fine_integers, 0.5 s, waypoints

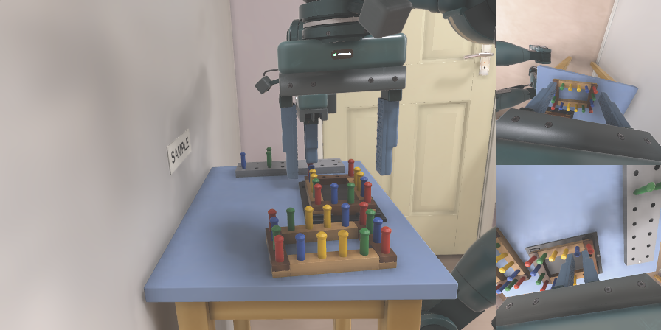R 398 -134 817, 0 0 -100, 0 -100 0, 16. L 399 168 891, 0 0 -100, 100 0 0, 80. Base. Camera 456 524 1001, 9 -95 -29, -99 -7 -7
39847,-13393,81718,31409,63,-18,1610,39863,16814,89070,-22183,-22187,-46,8017,0,0,0

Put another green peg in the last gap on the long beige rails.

47941,-25920,81725,31408,57,-5,2210,39895,16804,89069,-22169,-22175,-30,8018,0,0,0
